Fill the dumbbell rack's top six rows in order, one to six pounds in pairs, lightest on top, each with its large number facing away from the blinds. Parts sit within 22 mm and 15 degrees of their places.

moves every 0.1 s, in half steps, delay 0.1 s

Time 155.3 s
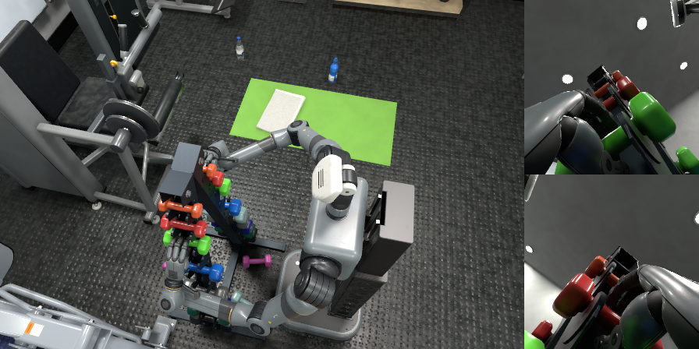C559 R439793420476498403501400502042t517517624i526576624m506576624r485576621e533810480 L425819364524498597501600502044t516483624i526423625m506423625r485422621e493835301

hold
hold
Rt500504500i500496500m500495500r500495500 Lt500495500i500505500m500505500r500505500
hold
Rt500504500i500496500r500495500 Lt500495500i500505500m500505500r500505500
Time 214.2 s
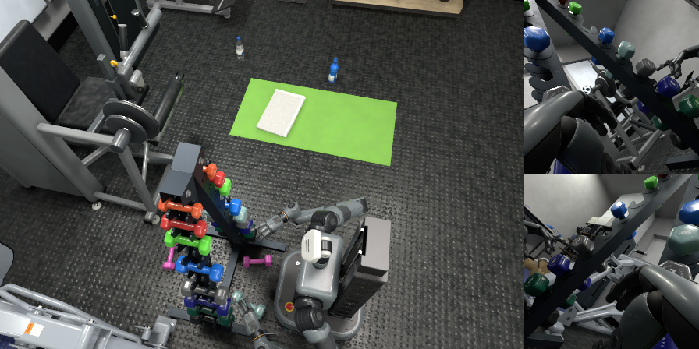C559 R489972427436563455450422462052t517512623i527581625m506581624r478644597e614941456 L468971337461562567529578444052t517487623i527419624m506419624r478356597e572946262

Le500500500
L500502500
hold
hold
hold
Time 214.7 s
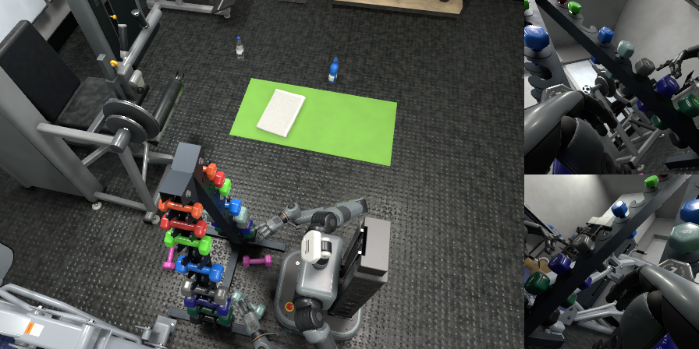C559 R489972427436563455450422462052t517512623i527581625m506581624r478644597e614941456 L469972337461562567529578444052t517487623i527419624m506419624r478356597e572946262

B499500496
B496500487
B492500474
R503500501 B488500460
L501500502500502500500 B484501448
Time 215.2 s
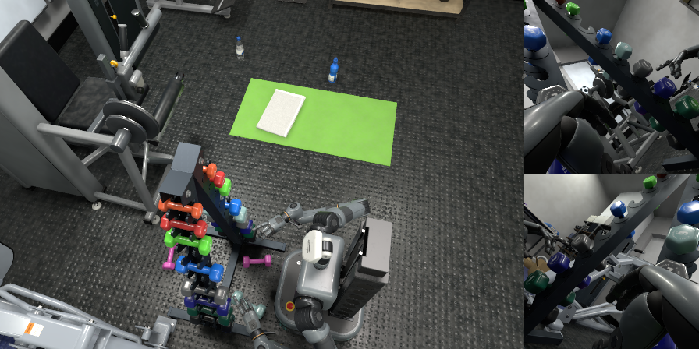C559 R494972430434563458448422465052t517512623i527581625m506581624r478644597e623941452 L470972341464562569526578443052t517487623i527419624m506419624r478356597e568946261

B482501439
B480501432
R501500502 B478502426
L498500501 B475502421
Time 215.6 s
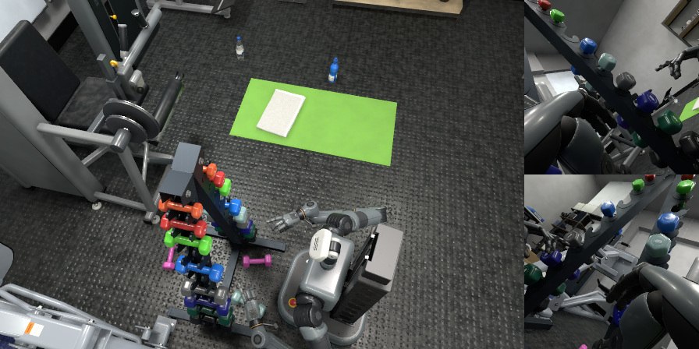C559 R512972438429563469443422473052t517512623i527581625m506581624r478644597e640941442 L474972354475563574517578440052t517487623i527419624m506419624r478356597e560946259

B475502419
B476502421
B476502421
B477502426
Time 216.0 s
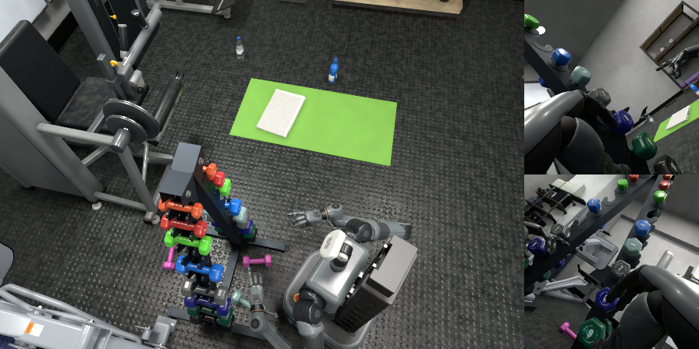C559 R541972445423563486439422487052t517512623i527581625m506581624r478644597e666941419 L484972371493563578502578437052t517487623i527419624m506419624r478356597e546946260

B479502433
B482502442
B485501452
B488501463
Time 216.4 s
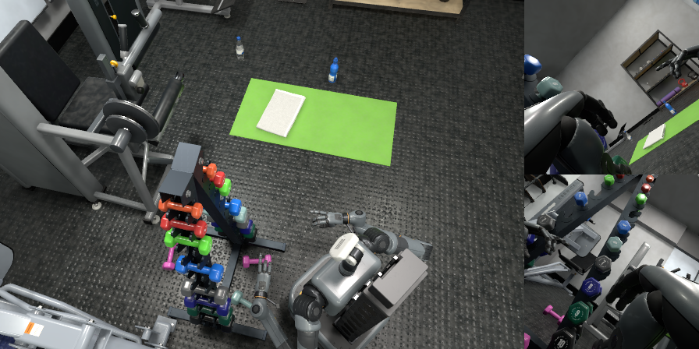C559 R569972445422563503437422501052t517512623i527581625m506581624r478644597e687941389 L498972386511562577488578439052t517487623i527419624m506419624r478356597e532946264

R497500499 L499502498 B491501475
B495501486
R498500501 L499500498
hold
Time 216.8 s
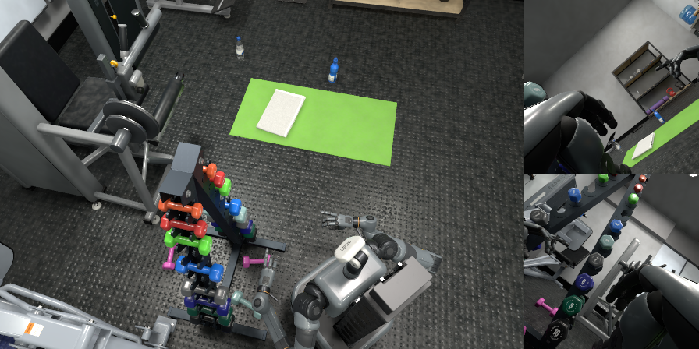C559 R578972443423563509437422505052t517512623i527581625m506581624r478644597e690941382 L502972389516562577484578439052t517487623i527419624m506419624r478356597e530946265

hold
hold
hold
Lt499503501i500496501m500499500r500502502
Lt499510501i501488501m500492501r502520515
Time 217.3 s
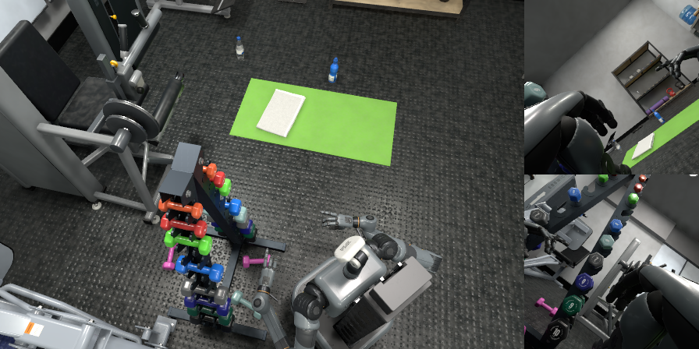C559 R577972443423563508437422505052t517512623i527581625m506581624r478644597e690941383 L502972389516562576484578439052t517487623i527419624m506419624r478356597e530946265

Lt500517501i502484501m500483501r507571519
Lt501517499i502480498m500479500r508597486
Lt501513498m500482499r506576457
Lt500509497r502533452
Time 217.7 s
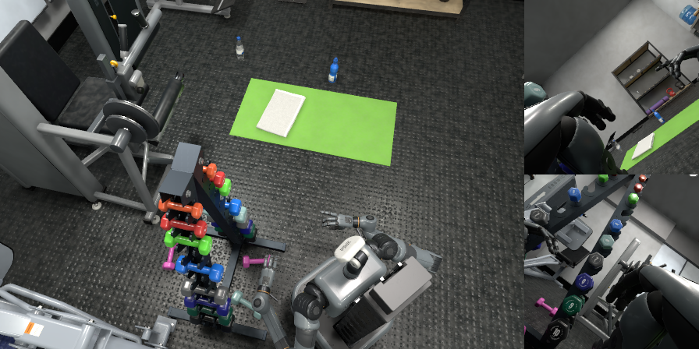C559 R577972443423563508437422505052t517512623i527581625m506581624r478644597e690941383 L502972389516562576484578439090t517505624i529398625m506400625r486444604e530946265

Lr500506475
Lt500504499
Lt500502500
Lr500500499
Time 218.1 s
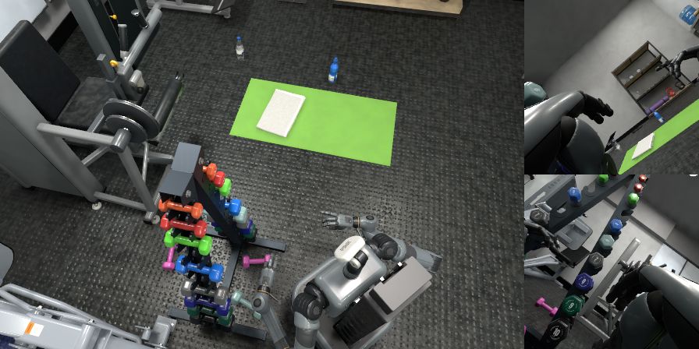C559 R577972443423563508437422505052t517512623i527581625m506581624r478644597e690941383 L502972389516562576484578439096t517512622i529394623m506393624r487460568e530946265

L498502501t500491502i499506501m500502500
L491518504505500496500t500488502i499512501m500508500
L482538510513500490500t500487501i499515501m500512500
L472560516521500487500t500490500i499512500m500512500
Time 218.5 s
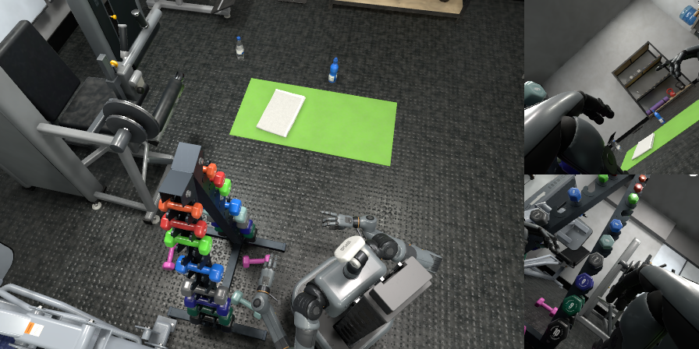C559 R577972443423563508437422505052t517512623i527581625m506581624r478644597e690941383 L501973389516561577485579440092t517507623i528401625m506396624r487460567e530947266

L467574520522500484500t500494500i499512500m500512500
L461586525517496484500i500505500m500512500
L460590528507494486500t500497498i500505500m500511500
L460592530496490491500t500491500i500503500m500505500
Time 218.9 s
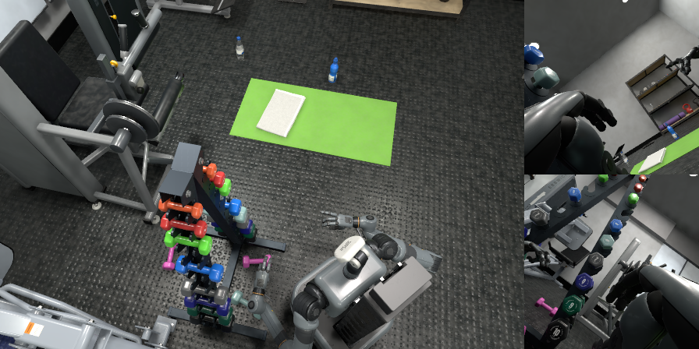C559 R577972443423563508437422505052t517512623i527581625m506581624r478644597e690941383 L493990395522546586497588453065t517497624i527416625m506414624r487460567e529963281

L460590528489488494500t500495500m500504500
L460588528480486498500t500495500m500502500
L462586529471486503500t500499500i500501500m500501500
L466574527467486509500t500492500i500505500m500504500r500500498
